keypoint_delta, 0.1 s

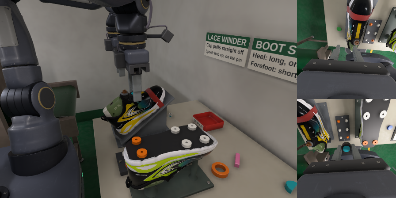R -39 188 432, 0 100 0, 33 0 -94, 31. L -106 181 625, 0 100 0, 33 0 -94, 40. Base. Camera 1247, -1 43 90, 100 2 0

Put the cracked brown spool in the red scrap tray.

R500500501510500469490499528 L512506470500499498500500498 B500500500
